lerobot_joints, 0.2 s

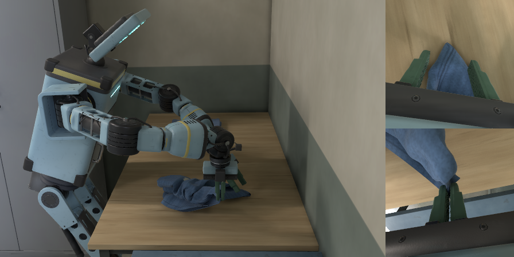R joints 111 51 -102 79 93 -80 -61, 558 -381 130, -1 0 -100, 100 -3 -1, 5. L joints 101 -16 -118 43 71 -38 -126, 642 -142 44, 54 -26 -80, -41 -91 2, 60. Torso joints 457. Base. Camera 529 -1630 831, -4 94 -34, 100 3 -3
{"right_j1.pos": 111.5, "right_j2.pos": 51.3, "right_j3.pos": -101.8, "right_j4.pos": 79.1, "right_j5.pos": 93.1, "right_j6.pos": -79.7, "right_j7.pos": -61.2, "right_grip.pos": 4, "left_j1.pos": 100.6, "left_j2.pos": -15.7, "left_j3.pos": -118.0, "left_j4.pos": 42.6, "left_j5.pos": 71.1, "left_j6.pos": -37.8, "left_j7.pos": -125.9, "left_grip.pos": 55, "t1.pos": 457.0, "forward.pos": 0.0, "left.pos": 0.0, "turn_left.pos": 0.0}

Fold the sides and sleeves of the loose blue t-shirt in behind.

{"right_j1.pos": 111.5, "right_j2.pos": 51.4, "right_j3.pos": -101.8, "right_j4.pos": 79.1, "right_j5.pos": 93.0, "right_j6.pos": -79.6, "right_j7.pos": -61.2, "right_grip.pos": 0, "left_j1.pos": 98.3, "left_j2.pos": -16.6, "left_j3.pos": -117.7, "left_j4.pos": 38.9, "left_j5.pos": 71.6, "left_j6.pos": -35.8, "left_j7.pos": -129.9, "left_grip.pos": 55, "t1.pos": 457.0, "forward.pos": -0.2, "left.pos": 0.1, "turn_left.pos": 0.0}
